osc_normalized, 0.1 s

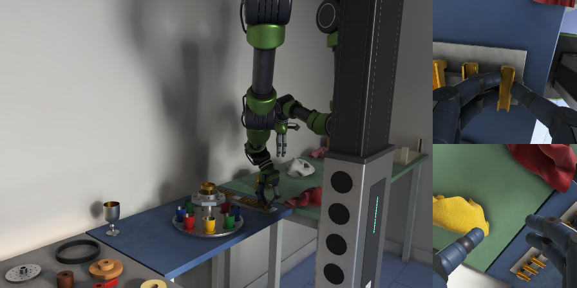R 389 -377 1003, 0 0 -100, -65 76 0, 47, tips 0 -33 146, 12 31 147, -12 31 147. L 305 -166 834, 0 0 -100, -100 0 0, 10, tips 0 15 144, 12 -12 146, -12 -13 146. Base. Camera -530 1118 1410, 64 -74 -21, -75 -66 1

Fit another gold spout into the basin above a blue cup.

[0.000, 0.000, 0.000, 0.000, 0.000, 0.000, 0.25, 0.000, 0.000, 0.000, 0.000, 0.000, 0.000, 0.000, 0.000, 0.000, 0.005, 0.001, 0.030, 0.000, 0.000, 0.000, 1.00, 0.000, 0.000, 0.000, 0.000, 0.000, 0.000, 0.000, 0.000, 0.000, 0.000, 0.000, 0.000]
